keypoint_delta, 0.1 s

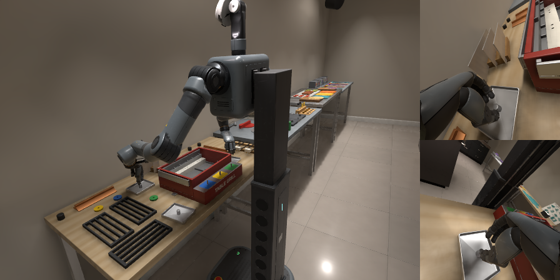R 100 585 1408, -1 100 -1, 24 0 -97, 27, tips 17 25 124, 25 68 124, 6 68 125, -13 40 67. L -417 604 1120, 0 100 0, 15 0 -99, 27, tips 17 -25 124, 25 -68 124, 6 -68 125, -13 -40 67. Base. Camera 656, -2 33 94, 100 6 0

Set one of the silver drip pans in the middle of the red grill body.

R500500500t500500500i500500500m500499499r500499499 L499520502499500505500500493t500494500i500504500m500505500r500500500 B500500500
